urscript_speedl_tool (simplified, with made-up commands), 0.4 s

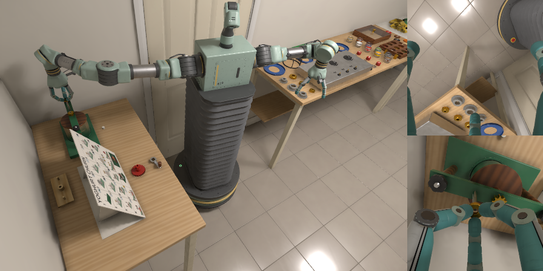R -638 871 1014, 0 100 0, 31 0 -95, 10, tips 0 -12 144, 13 7 145, -12 6 145. L 648 826 1148, 0 100 -1, -94 0 -35, 142, tips 0 82 147, 71 -41 147, -71 -41 147. Base. Camera 1113, 5 73 68, 100 -7 0

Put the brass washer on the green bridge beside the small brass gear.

right: speedl(in_tool([-0.002, -0.001, 0.025, -0.01, -0.02, 0.00]), a=5)
right: rq_move(255)
right: set_thumb([0.000, 0.000, 0.000])
right: set_index([0.000, 0.000, 0.000])
right: set_middle([0.000, 0.000, 0.000])
left: speedl(in_tool([0.000, 0.000, 0.000, 0.00, 0.00, 0.00]), a=5)
left: rq_move(0)
left: set_thumb([0.000, 0.000, 0.000])
left: set_index([0.000, 0.000, 0.000])
left: set_middle([0.000, 0.000, 0.000])
set_base([0.000, 0.000, 0.000])
